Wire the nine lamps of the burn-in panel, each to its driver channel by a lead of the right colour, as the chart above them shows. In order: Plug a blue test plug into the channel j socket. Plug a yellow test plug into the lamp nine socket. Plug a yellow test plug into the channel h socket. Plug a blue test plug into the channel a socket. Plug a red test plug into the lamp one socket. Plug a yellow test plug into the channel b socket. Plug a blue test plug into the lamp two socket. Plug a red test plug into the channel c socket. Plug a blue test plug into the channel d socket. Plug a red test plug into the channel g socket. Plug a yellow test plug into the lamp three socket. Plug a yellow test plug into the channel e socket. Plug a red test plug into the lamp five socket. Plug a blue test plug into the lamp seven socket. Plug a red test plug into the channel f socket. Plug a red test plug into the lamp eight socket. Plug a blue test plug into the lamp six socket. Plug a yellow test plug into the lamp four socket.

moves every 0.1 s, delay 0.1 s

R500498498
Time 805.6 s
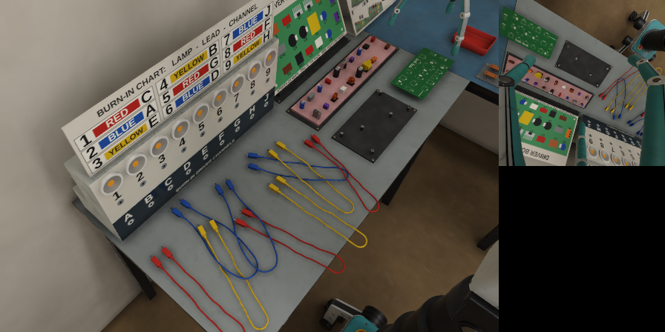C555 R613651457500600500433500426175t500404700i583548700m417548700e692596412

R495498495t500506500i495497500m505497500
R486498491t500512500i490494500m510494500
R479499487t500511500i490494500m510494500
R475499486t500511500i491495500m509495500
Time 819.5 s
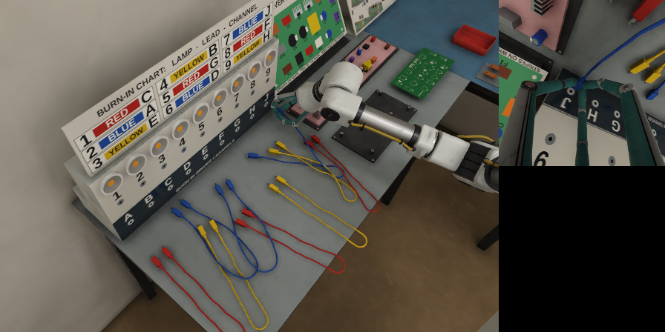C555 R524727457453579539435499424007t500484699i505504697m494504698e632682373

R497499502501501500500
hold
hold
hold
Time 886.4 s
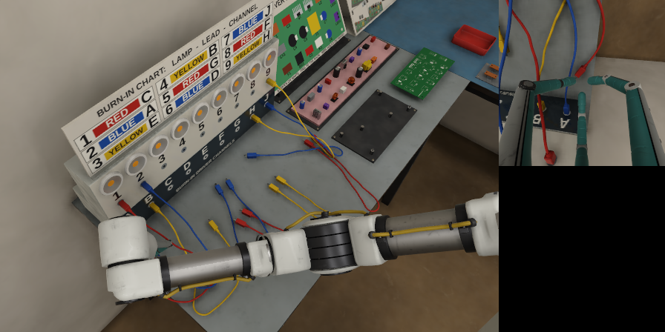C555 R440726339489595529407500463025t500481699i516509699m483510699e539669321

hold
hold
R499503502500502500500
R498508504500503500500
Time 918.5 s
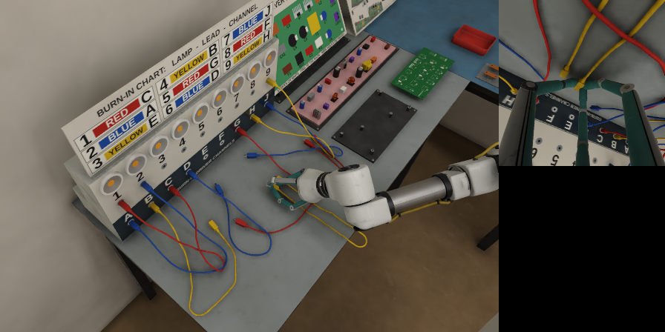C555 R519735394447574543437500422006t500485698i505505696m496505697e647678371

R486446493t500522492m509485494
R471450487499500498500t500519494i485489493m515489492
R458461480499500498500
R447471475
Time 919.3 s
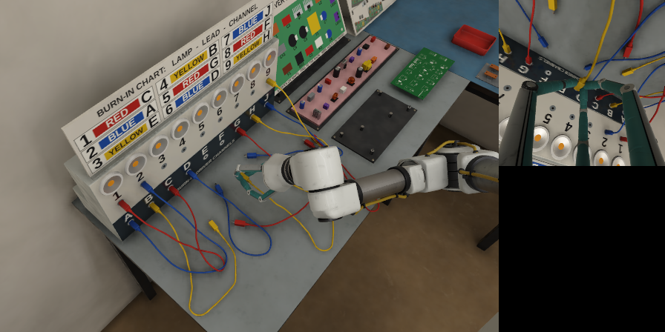C555 R496710384451576542436500423007t500486699i505506696m496506697e615683373

R441481474499500499500
R440483482
R440486492499501499500
R448490505
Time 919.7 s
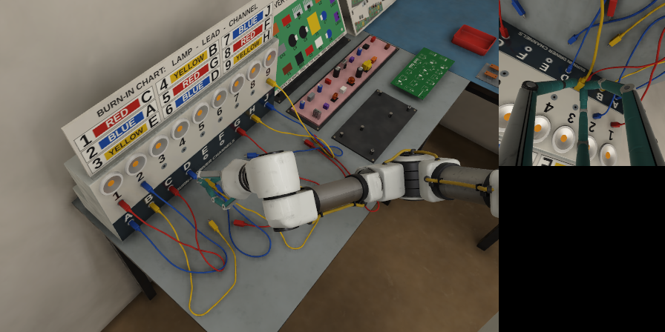C555 R475704375452578541436500424007t500486699i505506696m496506697e590683368

R458494514t500520493i484487492m516487491
R472498516499500500500t500522491i481486490m519485489
R482499513t500525490i478484488m523483487
R491499507t500518494i486488493m515487492
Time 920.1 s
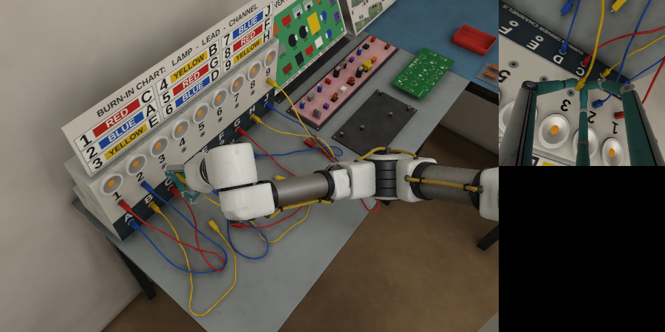C555 R459702379453579540435500424007t500486698i505506696m496506697e576678365

hold
hold
hold
hold
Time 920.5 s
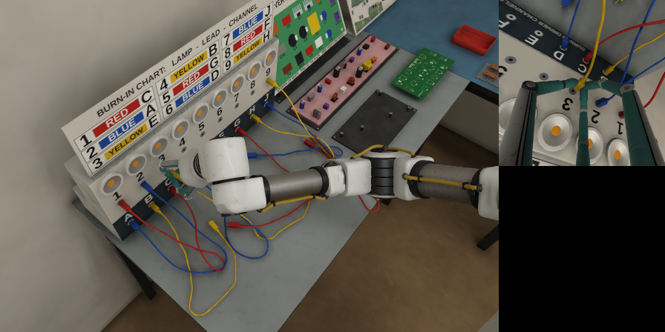C555 R457702381453579540435500424007t500486698i505506696m496506697e574677366

R495499502499505498500t500520492i483487491m517486490
R491499505497508496500t500521492i482486490m518485489
R489499505497508496500i481485490m519484489
R492499504t500521492
R494498503501502501500
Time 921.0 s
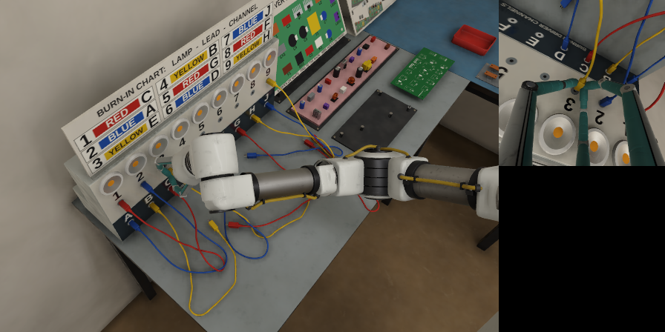C555 R454703383459582541429500429007t500486698i505506696m496506697e568675363

R496498503503500504500
R496499502505500506500
R495499502506500507500t500523491i479485489m520483488
R494499503507500508500t500526489i476482486m524481485
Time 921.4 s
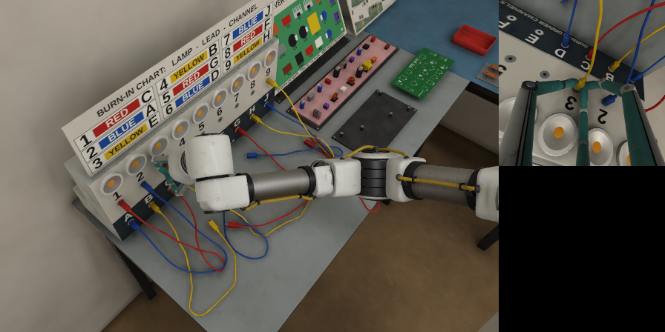C555 R453702384457579543429500430006t500486698i505506696m497506697e569675363

R493498504506500507500t500529488i472480484m527479483
R493498504505500506500t500531487i470480483m528478482
R492498505m528479482
R492498505502499503500
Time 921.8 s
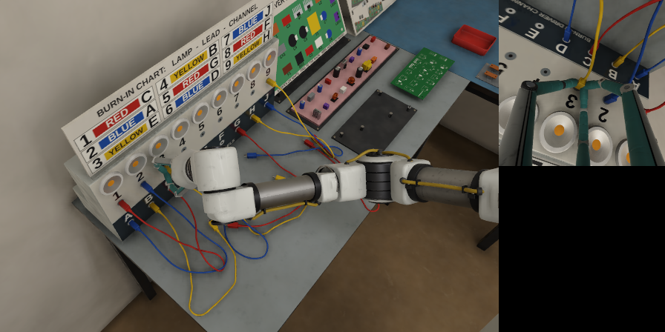C555 R452702385452573548428499430006t500486698i505506696m498506696e571678363

Ri470480482
hold
hold
R498499499
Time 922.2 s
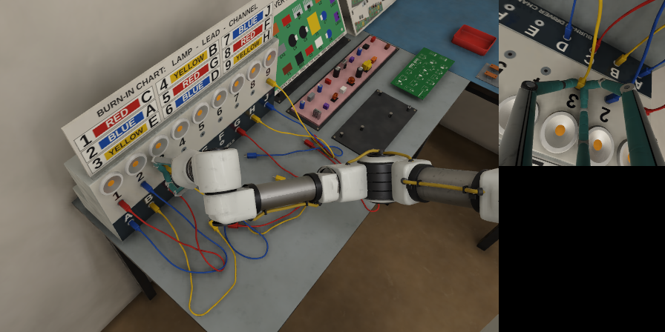C555 R451702386450572549429499430006t500486698i505505696m498506696e572678363

R501500498t500524491i477485488m521484488
R501500497t500508498i492495497m508494497
R502499497t500499500i501500500m501500500
R506495493t500499500m500500499
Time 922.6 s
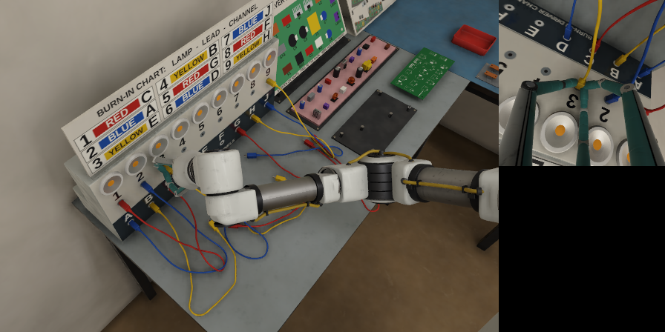C555 R451702385450571549429498430007t500485698i506506696m497507697e573678363

R512491488t500499500i502500500m499500499
R522485482499499498500t500499499i501500499m499500499
R531481479497499495500i501500500
R542483487495499494500t500499500i503502501m496502501
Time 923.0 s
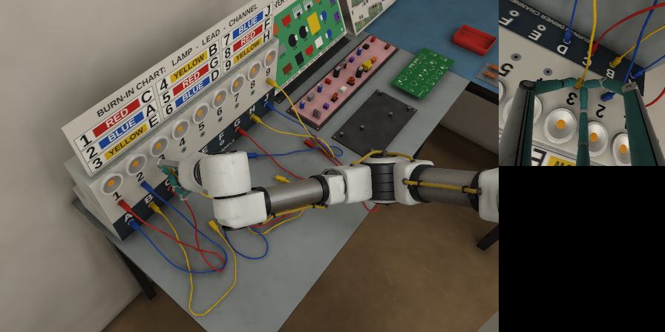C555 R456699381450572548429498429011t500483698i508506696m496507696e575679364

R550490497494498493500i505502502m492502502
R555499509494498493500t500500501i506502502m491502502
R555504517495498493500t500500501i505501502m493501502
R555508521495498493500t500499501i503501501
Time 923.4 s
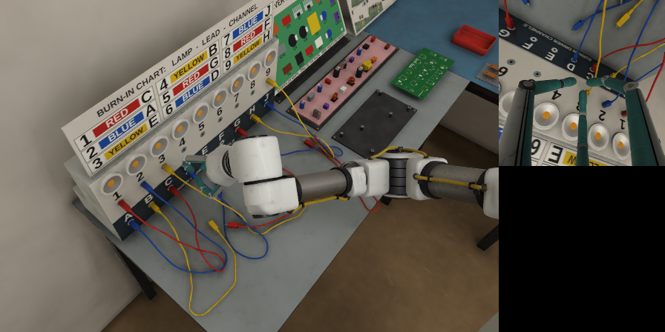C555 R474697381455579542431499428021t500482699i514509698m487509698e584681368

R554509522495498493500m498500501
R554508522494498493500
R554508522494499493500i501500500m499500500
R554509523494499493500
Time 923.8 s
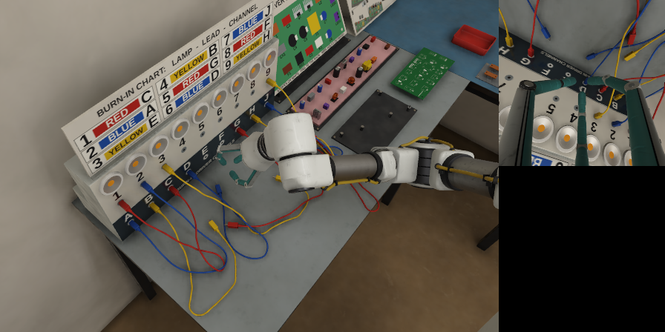C555 R493701389460584536433499426024t500481699i516509699m484509699e600681374

R554509523495498493500
R554510522495498493500
R552514521495498493500
R543526518495498493500
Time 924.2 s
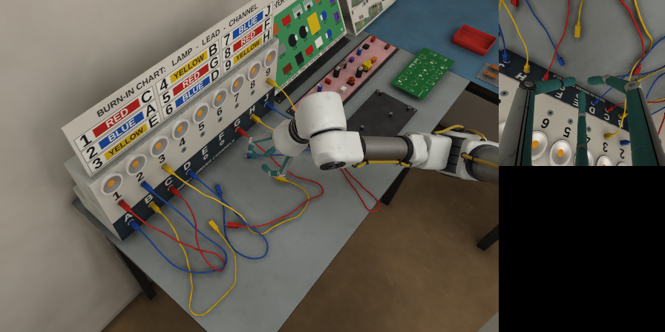C555 R513705397466589529434500425025t500481699i516509699m484509699e618677379

R532537513494498493500e532496499
R517543508494498493500e516503495
R507541503495498494500
R501533500497499495500
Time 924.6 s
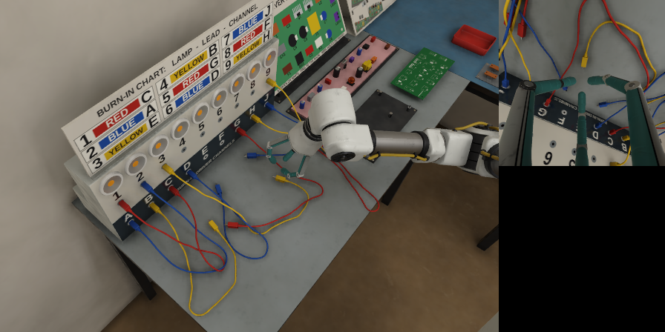C555 R524718401473594522436500423025t500481699i516509699m484509699e630675379

R500524499
R500513499
hold
hold
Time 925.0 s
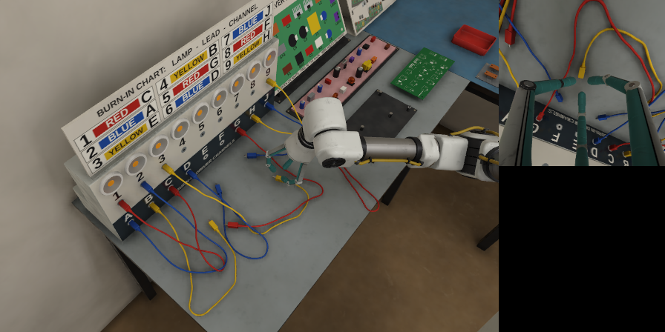C555 R524727401476595520437500423025t500481699i516509699m484509699e630677378

hold
R501502499500497500500
R502506500500493500500
R503512501500489500500
R503516501500486501500
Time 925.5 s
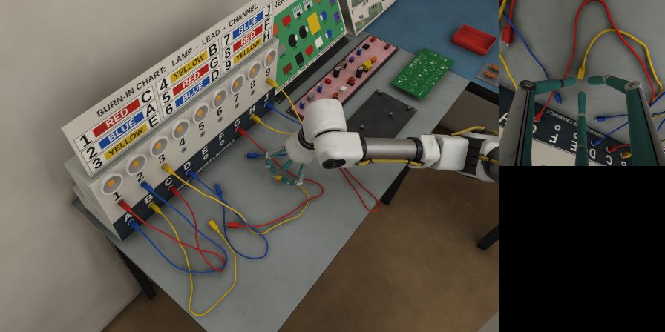C555 R524728401476595519439500421025t500481699i516509699m484509699e631677378

R502518501500484500500
R502517501500483500500
R501513501500485500500
R501510499500489501500
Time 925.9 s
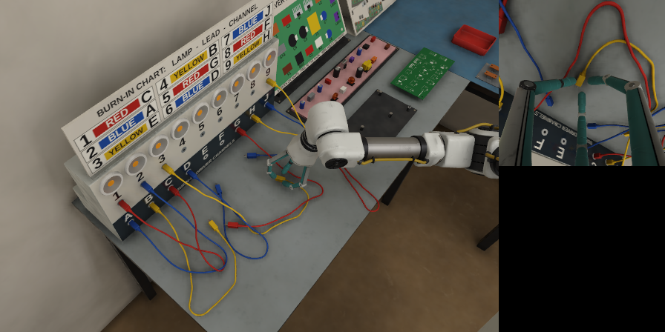C555 R525734402473595514455500411025t500481699i516509699m484509699e634675379

R501506499500493501500
R500504498
R500503499
Ri501501501
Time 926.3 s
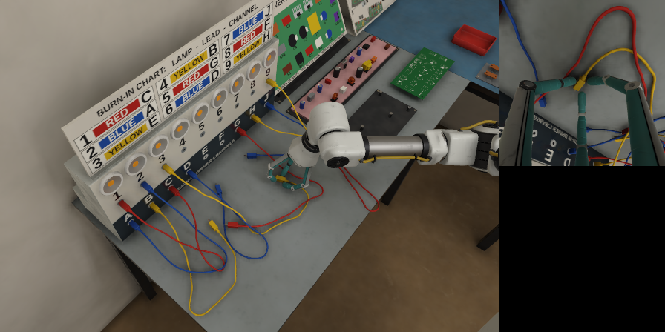C555 R525737402471595511464500407024t500481699i515509698m484509699e636674380

Ri502501502
Rt500503500i501500502m502499500
Rt500505500i499499502m504498500
Rt500505500i499499501m504498500
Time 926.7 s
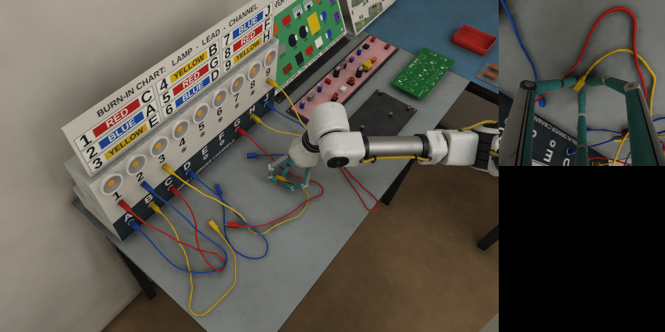C555 R525737402470595511465499406021t500483699i513508698m485509699e636674379

Rt500501500i498498501m504497500
Rt500502499i501499500m501499499
Rt500506498i497496499m506496498
R500502499501501501500t500507498i497496499
R502503498503501507500m505496498
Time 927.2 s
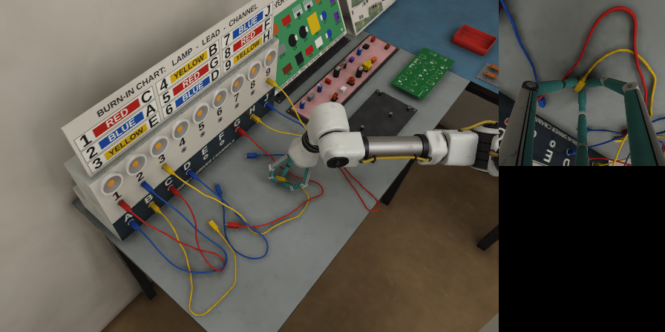C555 R525738402470595511465500406015t500485699i511507698m489508699e636674379

R504504498506500514500m503496498
R505504497508500519500
R505504497508500522500i500497500
R505505496508500522500e546506470
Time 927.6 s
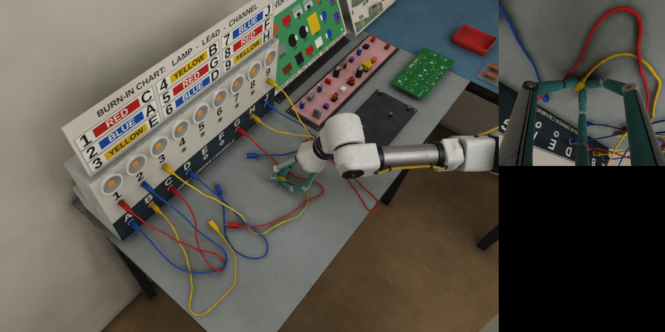C555 R525738402456588517464500407012t500485699i508507697m490507698e645674377

R505504496508500521500i502496501m501495499e540510467
R504504497506500515500e528509474
Ri505496502e515505485
R500502499
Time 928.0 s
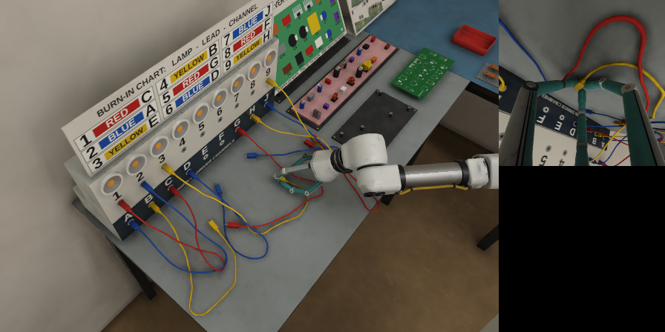C555 R525738402438575523465500406011t500485699i506507696m490506698e658676367

hold
hold
Rt500511496i503493500m504494498
Rt500519493i493487496m515488493
R499497499t500527489i482480490m525481487
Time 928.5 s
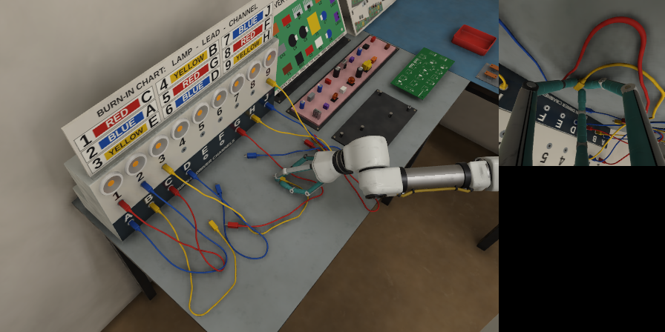C555 R525738402437574524465500406011t500485699i506507697m490506698e660676366

R499491499500501500500t500529487i481479488m526480485
R497480498500504500500i482478488m521480487
R492471497500507499500t500520493i485488493m515488492
R478468494499508499500t500519493i486489493
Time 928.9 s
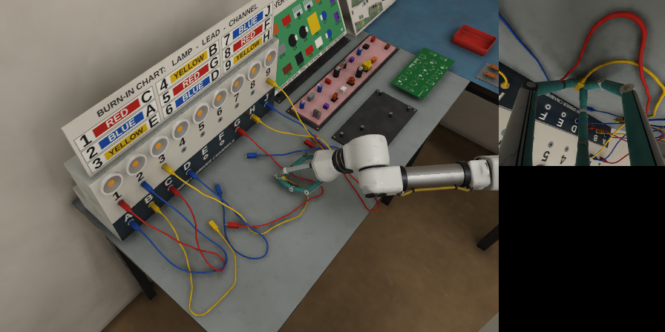C555 R525735402437574525463500407006t500486698i505506696m496506697e659676366

R463471493499509498500
R451480491499509498500
R445487490499510498500
R442492490499510498500
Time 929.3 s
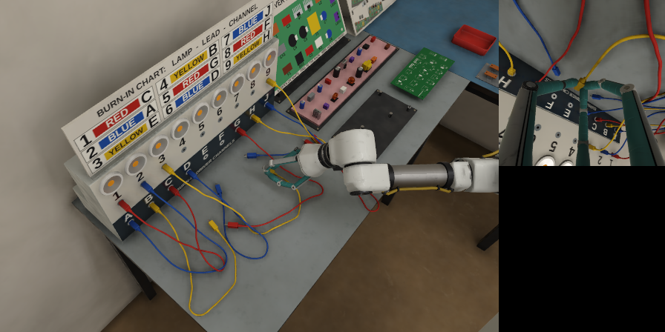C555 R514726400441575530454499411007t500486698i505506696m496506697e646683367

R442495492499510498500
R443498500500509498500
R446501508500509498500
R454502514499509499500
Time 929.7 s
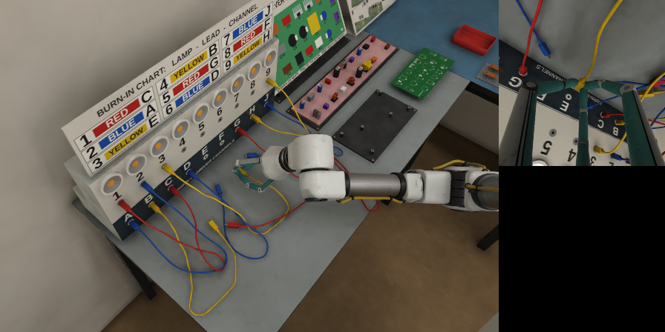C555 R494725399447577536444500417007t500486698i505506696m496506697e620691364

R464503517499509499500t500520493i484487492m516487491
R475502515t500523491i481485489m519485489
R484502511t500521492i483487491m517486490
R492501506500501500500t500519493i486488492m514487492
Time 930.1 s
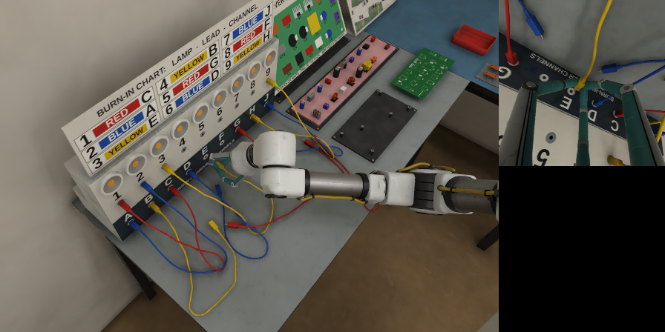C555 R481726405453579540436500424006t500486698i505506696m496506697e602691363

hold
Ri486488493
hold
hold
R496498502498504497500t500522492i482486491m518486490
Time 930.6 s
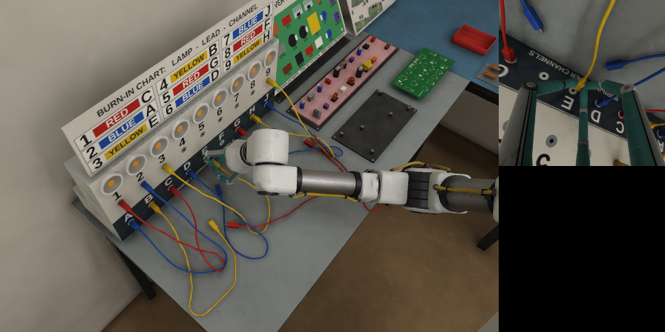C555 R478727407453579540435500424007t500486698i505506696m496506697e600690363

R492498505495507495500i481486490m519485489
R490498505496506495500
R492499505
R495499503501501500500
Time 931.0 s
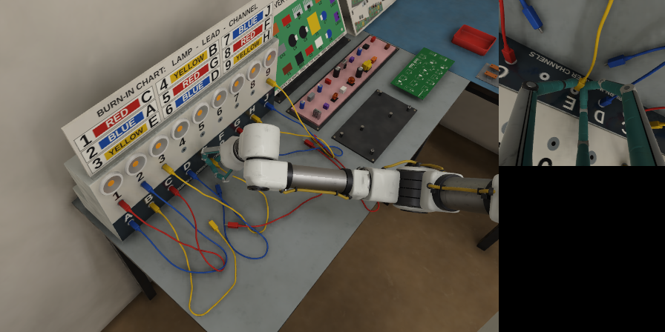C555 R477727409459582539431500428007t500486698i504506696m496506697e594689363

R496498503503500503500
R495499502505500506500
R495499502506500507500t500524491i479484489m520484489
R494498503506500508500t500527489i476482486m524482486
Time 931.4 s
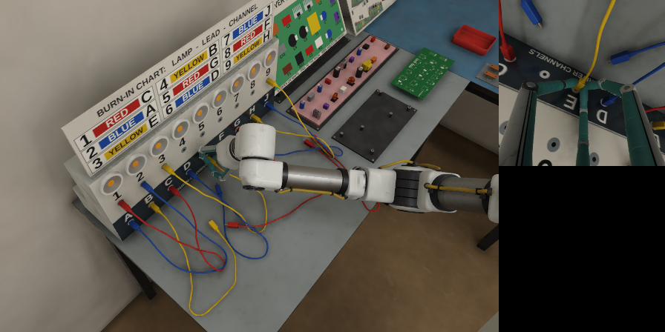C555 R475727410458580542430500428006t500486698i505506696m497506696e593689362

R493497503506500507500t500530487i472480483m527480483
R492497504505500506500t500532486i470480482m529479482
R492497504
R492497504
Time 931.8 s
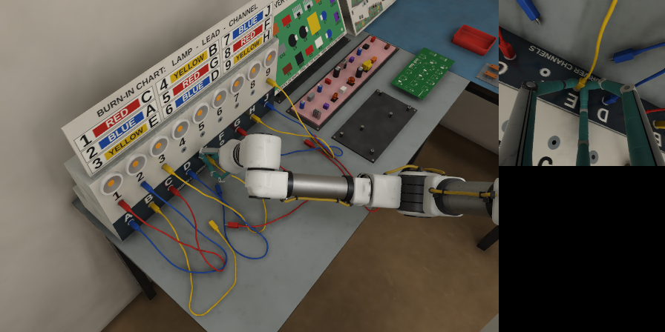C555 R474727411452575547430499429006t500487698i505506696m498506696e596691361

hold
R494497502501499502500
hold
hold
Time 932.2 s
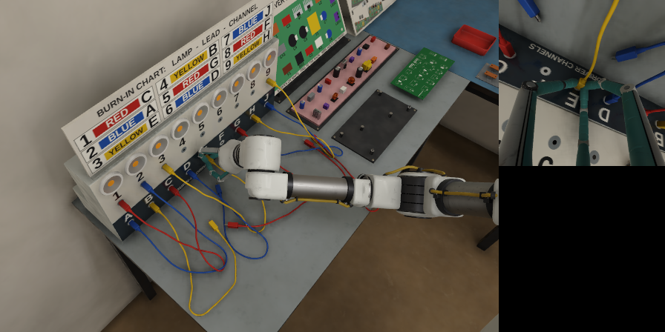C555 R473727411451574547430499429006t500486698i505506696m498506696e596691360

R498498499
R501499498t500524491i477484488m521484488
R501499497t500508498i492494497m508494497
R502498497t500499500i501500500m501500500
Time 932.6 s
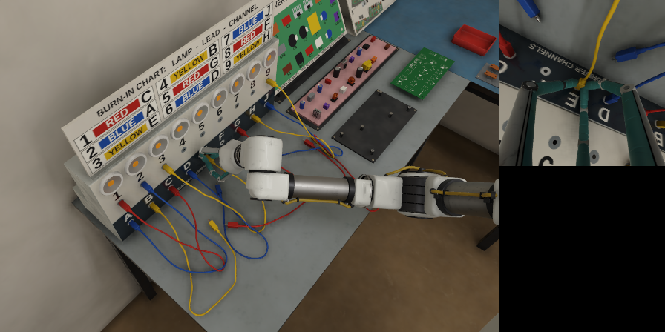C555 R474727411451573547430499429006t500486698i505506696m497506696e597691360

R505494494t500499500m500500499e505503497
R510489490500499499500t500499499i502501500m499501499e509503499
R517482483499494496500t500499499m499501499
R522477478497488493500
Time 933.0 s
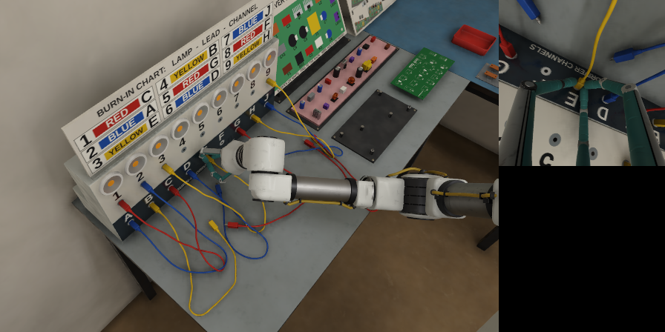C555 R475726410450573547430499428011t500483699i507507697m496507697e599692360

R524476471496483490500i504501500m494502501
R523478464495482489500t500500501i506502502m492501502
R519483456495481488500t500499501i507502502m492501502
R514489451495481488500t500499501m495501502
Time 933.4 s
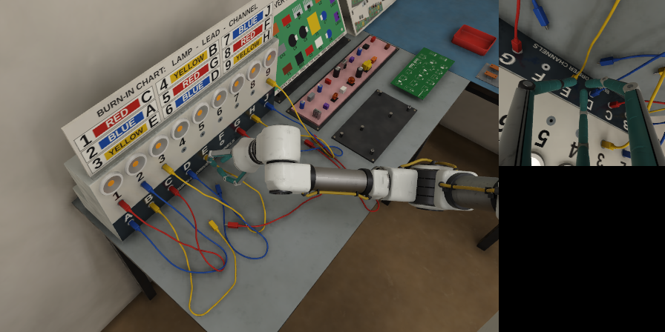C555 R483719400451579536443502418017t500483698i511508697m490509697e605689365

R511494449495481488500i503500501m497500501
R509497449495481488500m498500501
R509500449495481488500
R508505450495481488500
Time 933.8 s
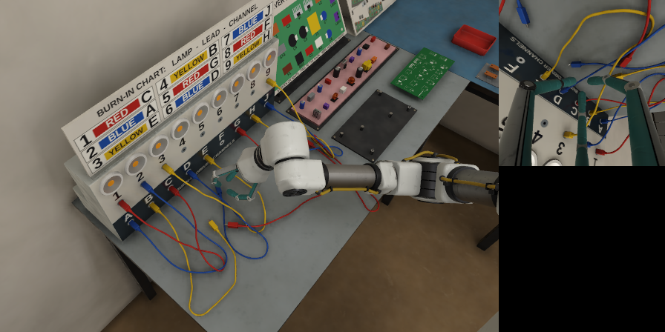C555 R488717382456587521464504407024t500481699i516509699m485509699e604687368

R505513460495482488500
R503521472495483489500
R502522485496488492500
R501518492
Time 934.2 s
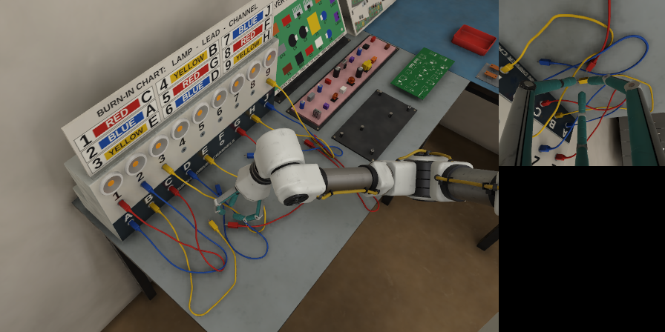C555 R490722367466594507486502401024t500481699i516509699m484509700e600686369

R501511496
hold
hold
hold
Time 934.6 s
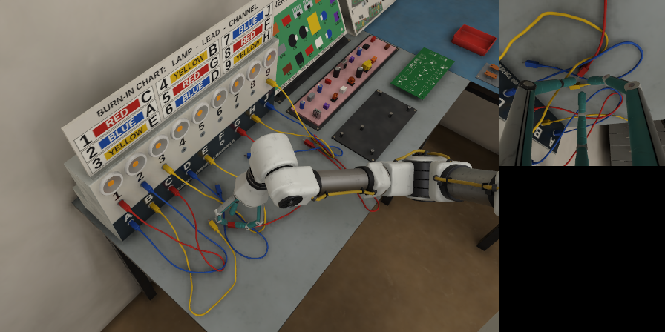C555 R491727365469595503491500400024t500481699i516509699m484509700e600686368

hold
R501505499500501500500
R501511499500503500500
R502519499500506500500e506509490
R502522499501507500500
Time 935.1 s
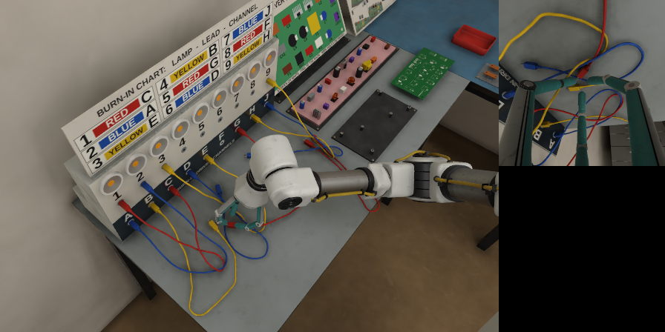C555 R491729365469595503490500400024t500481699i516509699m484509700e601686368

R502521499501506500500
R501515499
R501511499500501500500
R501507499t500499500
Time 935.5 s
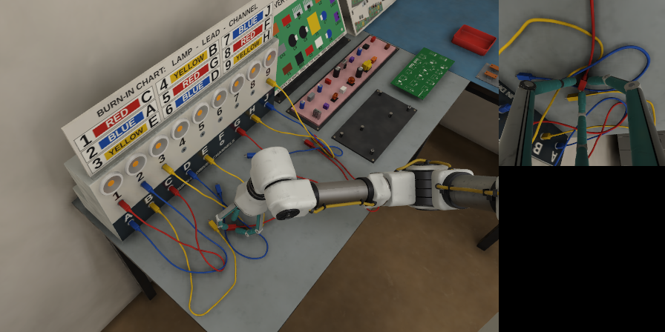C555 R491736365469595506483500401024t500482699i516509699m484509700e602689364

R501505499
hold
Rt500504500i496498500m503499501
hold
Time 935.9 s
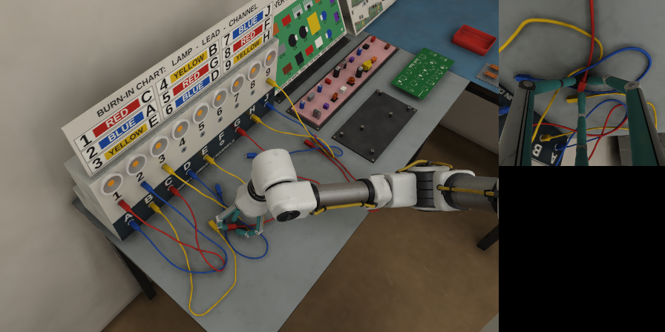C555 R491737365468595505483500401025t500481699i516509699m484509699e603689364

Rt500504500i496498500m503499501
Rt500504500i501500500m503499501
Rt500504501
Rt500504501
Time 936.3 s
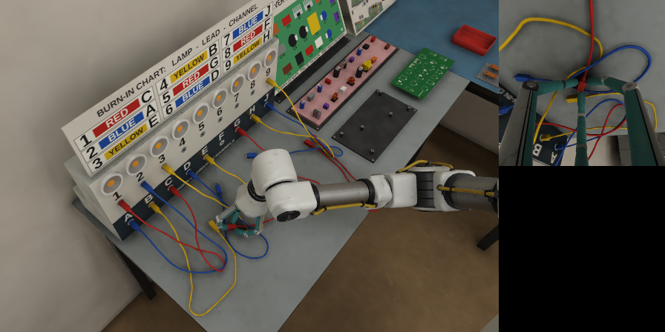C555 R491737365468595505483500401019t500486699i514508700m484508699e603690364

Rt500499500m504499501
hold
hold
Rm504498501
hold
